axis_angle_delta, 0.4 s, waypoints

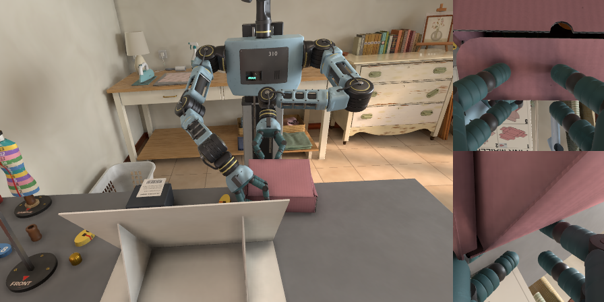R 626 -20 818, 24 64 -73, -18 77 62, 15, tips 18 -17 132, 19 15 131, -19 16 131, -19 -17 131. L 467 8 887, 73 0 -68, 0 100 0, 32, tips 18 26 131, 19 -22 131, -19 -23 129, -19 27 130. Base. Camera 1250 -34 1332, -88 -11 -47, -9 99 -6

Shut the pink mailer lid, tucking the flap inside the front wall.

right position: 0.3 -0.7 0.3; rotation: 0.01 -0.62 0.78 1.7; gripper: 2.0; thumb: 0.1 0.0 0.0; index: 0.0 0.4 0.1; middle: 0.0 0.0 0.0; ring: 0.0 0.1 0.0
left position: 0.6 0.2 -3.6; rotation: 0.02 1.00 0.03 18.0; gripper: 3.6; index: 0.0 -0.4 0.0; middle: 0.0 -0.4 0.3; ring: 0.0 -0.2 0.2
base: 0.0 0.0 0.0
